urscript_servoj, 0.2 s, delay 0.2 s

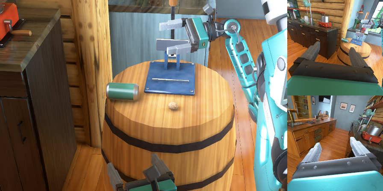R joints -7 28 66 127 -87 75 -50, 354 -443 335, 95 30 -7, 31 -88 36, 94. L joints 4 24 2 137 -100 61 -33, 391 92 284, 48 -88 -7, -88 -47 -7, 94. Torso joints 224. Camera 285 769 943, 10 -82 -57, -99 -11 -1
servoj([-0.1295, 0.4971, 1.1511, 2.2249, -1.5207, 1.3175, -0.8645]) # right
rq_move(0) # right
servoj([0.0761, 0.4114, 0.0358, 2.3900, -1.7420, 1.0639, -0.5776]) # left
rq_move(0) # left
set_torso([0.224])

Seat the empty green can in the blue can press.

servoj([-0.1355, 0.5035, 1.1419, 2.2118, -1.5357, 1.3171, -0.8553]) # right
